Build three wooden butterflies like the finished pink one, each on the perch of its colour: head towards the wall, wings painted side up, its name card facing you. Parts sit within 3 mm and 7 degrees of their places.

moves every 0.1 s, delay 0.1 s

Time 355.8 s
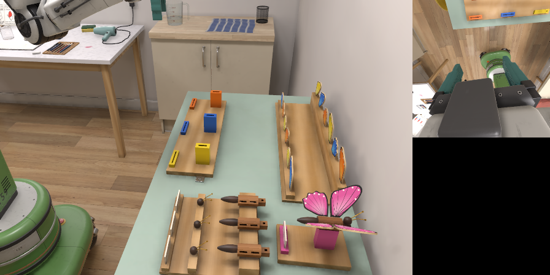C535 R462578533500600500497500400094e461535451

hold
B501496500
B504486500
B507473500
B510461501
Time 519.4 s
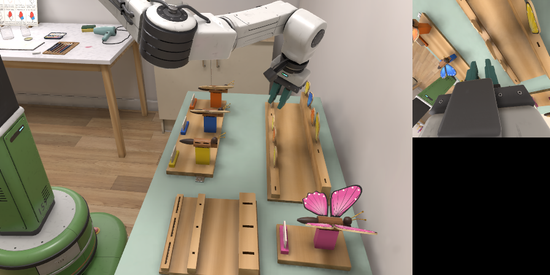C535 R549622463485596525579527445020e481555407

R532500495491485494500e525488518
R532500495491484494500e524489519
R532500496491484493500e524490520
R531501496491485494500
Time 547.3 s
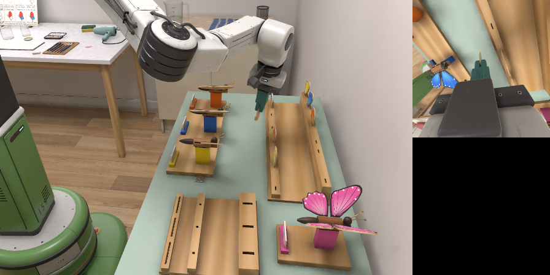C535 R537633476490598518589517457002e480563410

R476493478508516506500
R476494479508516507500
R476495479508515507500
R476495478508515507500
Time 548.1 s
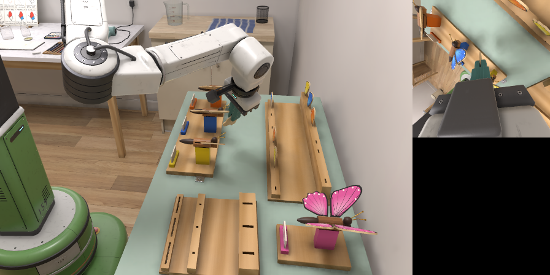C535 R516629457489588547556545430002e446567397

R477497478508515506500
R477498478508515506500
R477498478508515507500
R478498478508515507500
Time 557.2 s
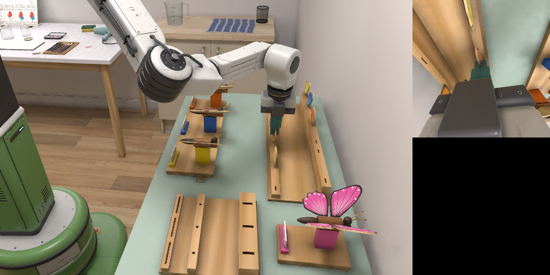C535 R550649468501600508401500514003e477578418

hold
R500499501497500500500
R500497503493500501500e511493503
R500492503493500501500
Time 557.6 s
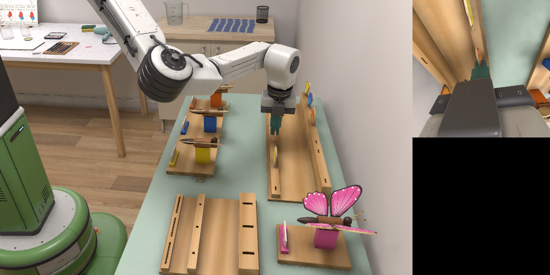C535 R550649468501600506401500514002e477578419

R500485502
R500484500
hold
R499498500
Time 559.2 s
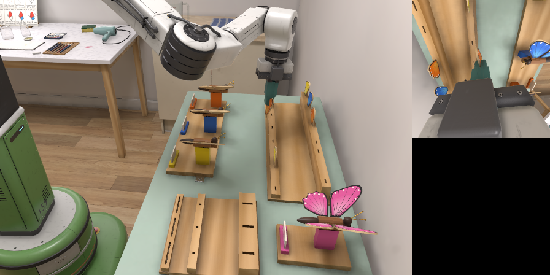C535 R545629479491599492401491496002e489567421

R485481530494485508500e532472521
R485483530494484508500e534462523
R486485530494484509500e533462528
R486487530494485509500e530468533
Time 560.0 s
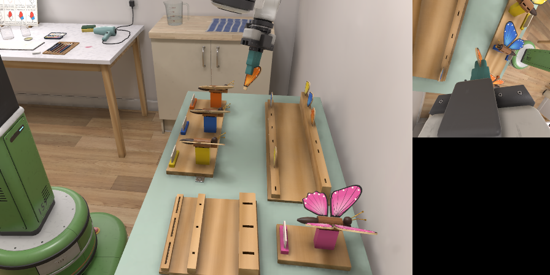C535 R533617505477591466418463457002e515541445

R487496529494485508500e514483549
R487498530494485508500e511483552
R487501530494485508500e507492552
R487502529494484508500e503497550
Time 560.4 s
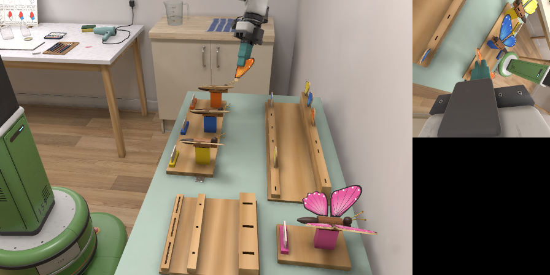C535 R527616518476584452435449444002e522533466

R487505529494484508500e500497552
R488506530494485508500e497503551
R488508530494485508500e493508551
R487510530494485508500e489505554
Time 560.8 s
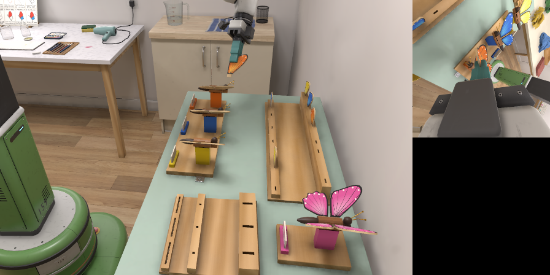C535 R522618531478577439456437436002e522533489

R487513530494485508500e485508554
R489514529494485507500e483517547
R490514524495486506500
R491515518496488505500
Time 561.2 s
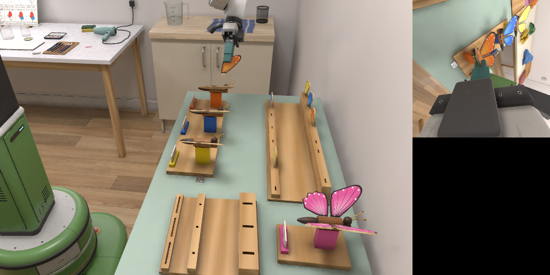C535 R517624544485568429479427435002e516538511

R493516507497492504500
R494517497498495503500
R496515492499497502500
R498510492
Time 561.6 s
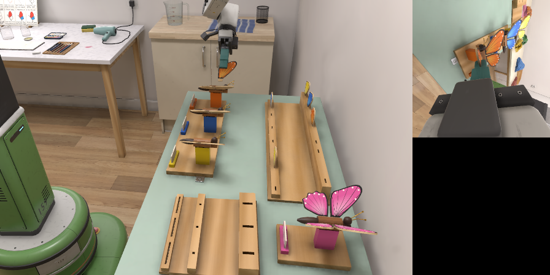C535 R514631546489564424491423436002e511545519

R499504494
hold
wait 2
R500501499
R500502498
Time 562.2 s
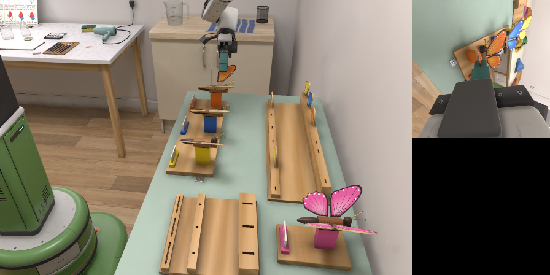C535 R514633544489564424491423436002e512547518

R500503497
R500504496
R499504495
R499503496
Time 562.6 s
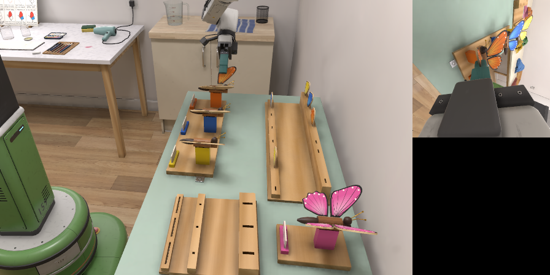C535 R514634543489564424491423436002e512548517

R499503497497499499500
R499504499494499499500
hold
hold
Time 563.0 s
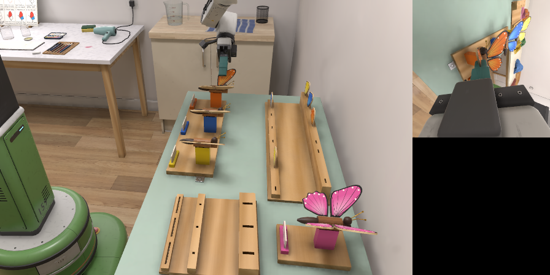C535 R513636542490561421491421440002e511550518

R500500499500500500500
hold
R500500499500500500513
hold
hold
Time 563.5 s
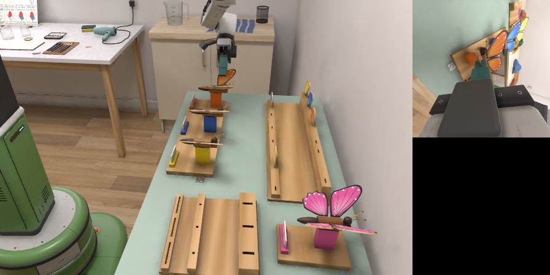C535 R513636542490560420491420441002e510550519

hold
hold
hold
R500499501
R500495507e497495508
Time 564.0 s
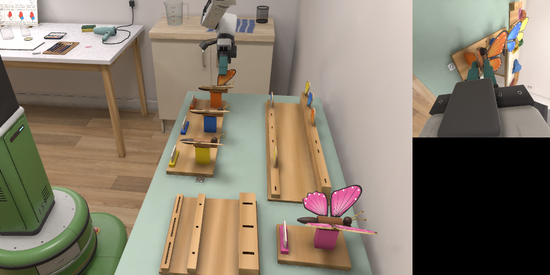C535 R513636541490560420491420441015e510550519

R501490513
R503485518
R505482518501502499505
R509482509503505497500e503483504
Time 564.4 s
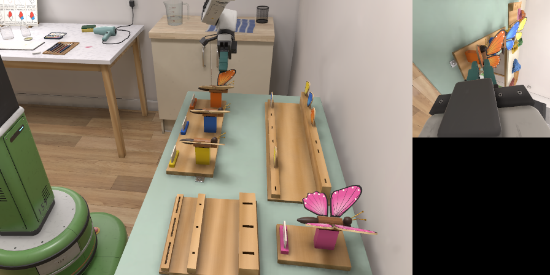C535 R514632546490560420491420441015e509548523

R514484496504508495500e510476494
R519486484505512493500e516474481
R522488477505515492500
R524489473506515491500
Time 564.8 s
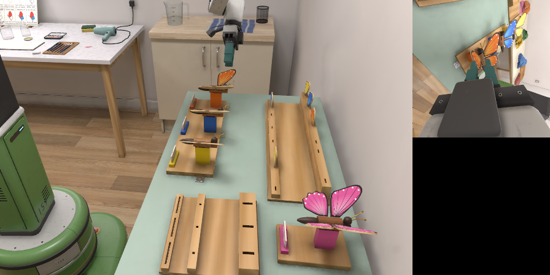C535 R520625546486565425478424439020e512539520

R524490473507515491500
R525490474506515491500
R525492474506516491500
R524494474506516491500
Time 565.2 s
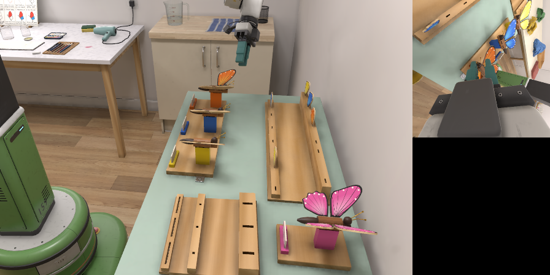C535 R530621534479573435455434440020e519531504

R525495473506515491500
R525496474506515491500
R525497474507515491500
R525498474507515490500
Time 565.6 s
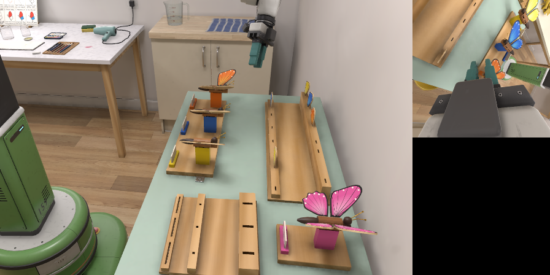C535 R541619523476582448433447448020e522526487

R526500474506515490500
R526501474506515491500
R526502473506515491500
R526503473506515491500
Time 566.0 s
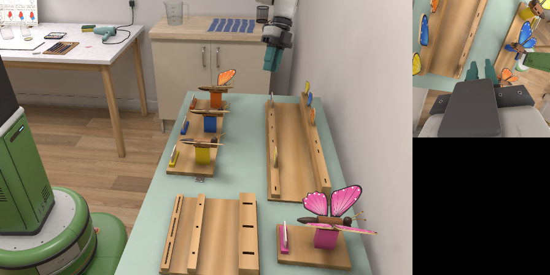C535 R552619511478590461416462461020e522524472

R526504474506515491500
R526505474507515491500e496498475
R526506474507515491500e495499476
R527507474506515490500
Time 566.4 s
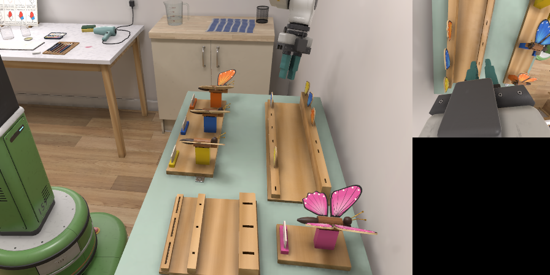C535 R564621500483595475405477479020e521523460

R527509474506515491500
R526510474506515491500
R524511476506514491500
R520515480505511493500
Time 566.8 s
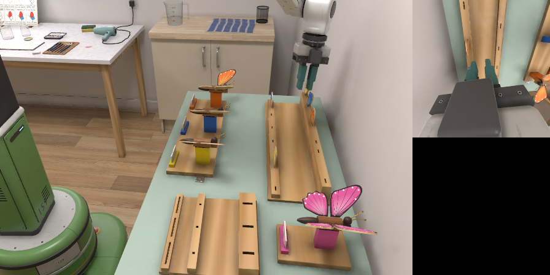C535 R575624488492599486400492500020e518526451

R515519484503509495500
R508518490502505497500
R503513496501502498500e500507501
R501507499
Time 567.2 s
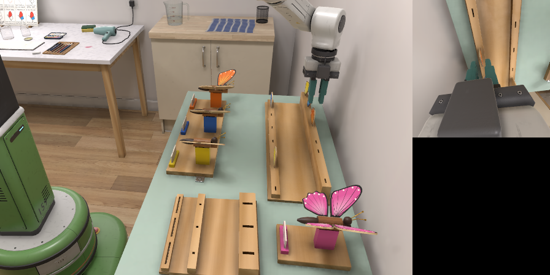C535 R582632481498600492401499513020e517533447

hold
hold
hold
hold
hold
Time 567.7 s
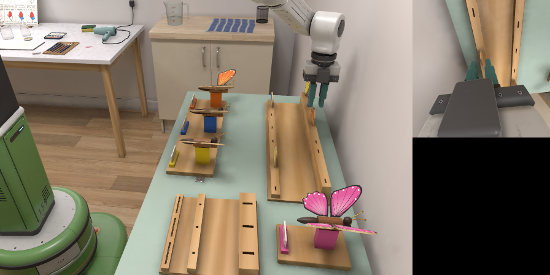C535 R582634481499600492401500514020e517534448

R499504499
R499508499
R499512499
R499513499
R499512499
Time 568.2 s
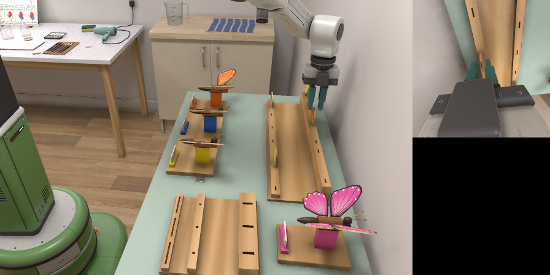C535 R582637481499600492401500514020e517536448

R499508499
R500504499
hold
hold
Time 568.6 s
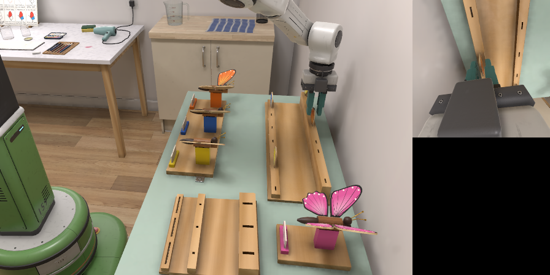C535 R582641480499600492401500514020e517539449

R500499500500500500480
hold
hold
hold
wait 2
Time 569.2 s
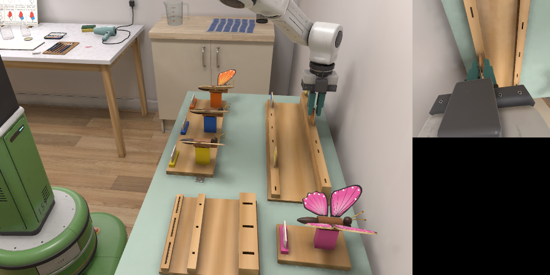C535 R582641480499600492401500514010e517539449

hold
hold
R500499500501500500500
R499498499504500500500
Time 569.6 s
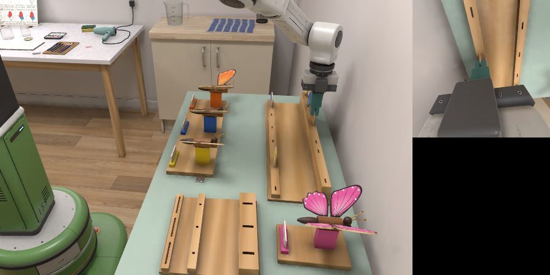C535 R582641480499600493401500514002e517539449

R499495498507500499500
R499488498506500499500e496490486
R500483499
R500488500
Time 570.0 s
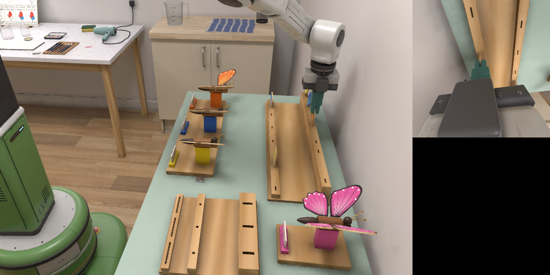C535 R582637479500600500401500514002e515537444

hold
hold
R499492501
R497484503499498501500
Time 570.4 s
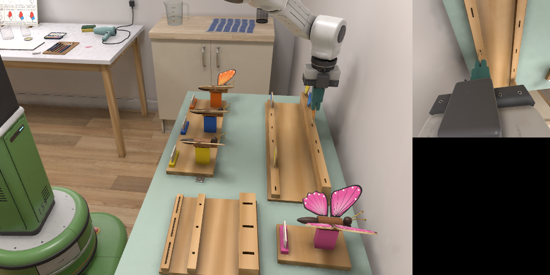C535 R581635479500600500401500514002e515535443

R492479506498496502500
R488479511498494503500
R488483511498494503500
R489489509497494503500
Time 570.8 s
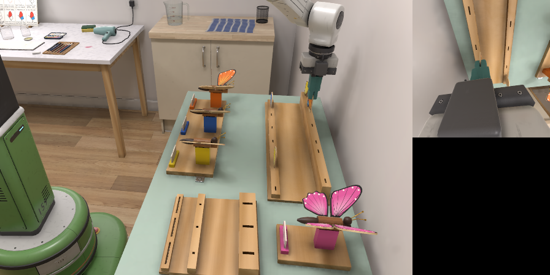C535 R578626483497600498400497507002e515529442

R487490511497493504500e504489508
R482488515496491505500e504488510
R477486520495489506500e505485514
R473485525495486508500
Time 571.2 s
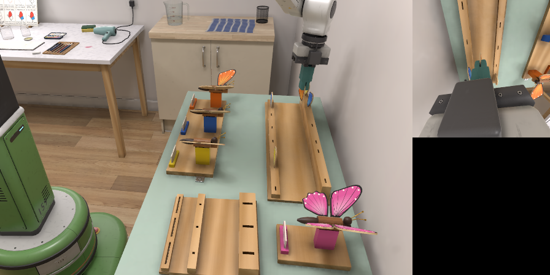C535 R571622488491599492400491496002e516524445

R471484526494485508500
R470486526493485509500
R471487526493485509500
R471490526494485508500
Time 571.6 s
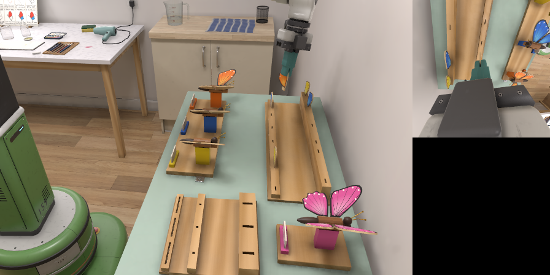C535 R559615500482596480406478475002e519519453

R470492526494485508500e505494527
R471494526494485508500
R472496526494484508500
R471497525494485509500
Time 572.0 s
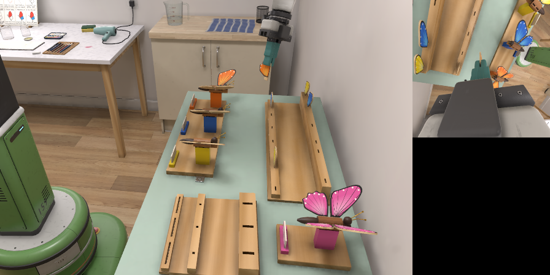C535 R547612511478592467417464457002e521517464

R471499525493485508500
R472501526493485508500
R472504526494485508500e500507537
R473505526494485508500
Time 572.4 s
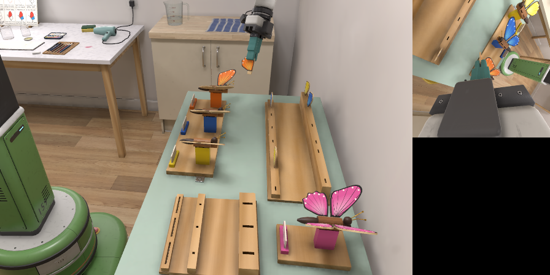C535 R534613523476585453434450444002e523520478

R472507526494485508500
R472510526494485508500
R473512526494484508500
R473513526494484508500
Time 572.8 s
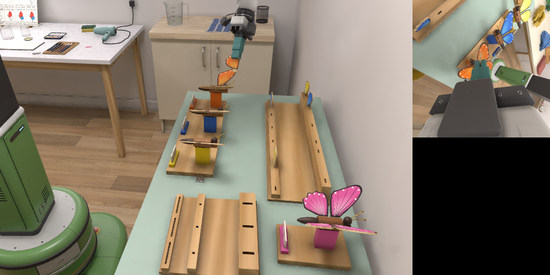C535 R523616534478577440455438436002e521525495

R473515526494485508500
R474517525494485508500e483520544
R476518522494486507500e482521538
R478518518495488506500e483522530
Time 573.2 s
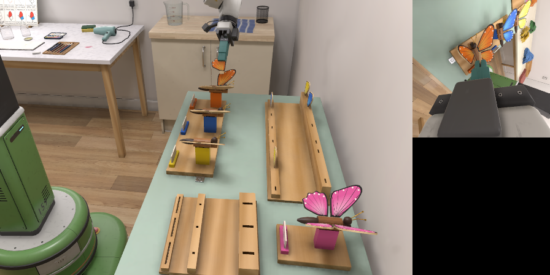C535 R511623545485569429479427435002e516535513

R483519506497491504500e488517519
R488519497498494503500e493513508
R494515492
R497510491
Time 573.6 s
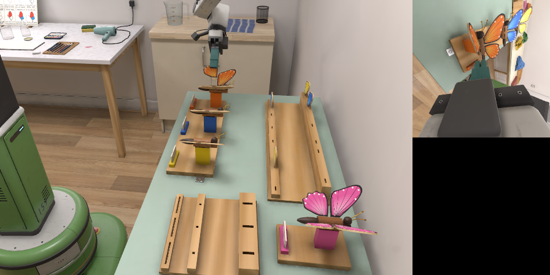C535 R505631547489564424491423436002e510542522

R499504494
hold
hold
hold
hold
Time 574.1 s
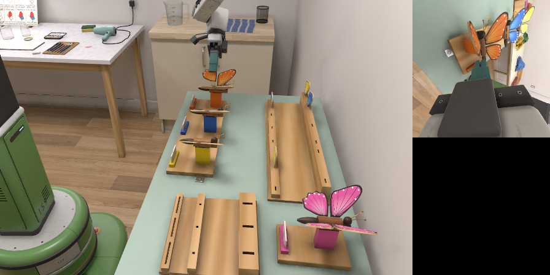C535 R505633545489564424491423436002e511544521

R500501497
R500502495
R499503494
R499503495
R499504495
